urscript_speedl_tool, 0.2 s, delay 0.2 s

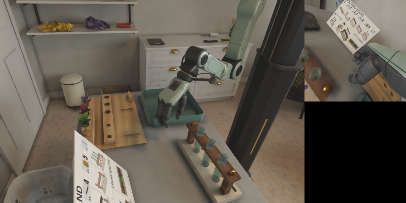R 97 493 607, 1 100 -2, -78 0 -63, 51, tips 19 21 149, 30 92 150, 8 91 150, -13 49 80. Base. Camera 671, 2 56 83, 100 -3 0

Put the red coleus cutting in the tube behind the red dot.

speedl(in_tool([0.000, 0.000, 0.000, 0.00, 0.00, 0.00]), a=5)
rq_move(85)
set_thumb([0.002, -0.042, -0.007])
set_index([-0.014, 0.042, -0.012])
set_middle([0.003, -0.022, -0.090])
set_ring([0.000, 0.000, 0.000])
set_base([0.000, 0.000, 0.00])
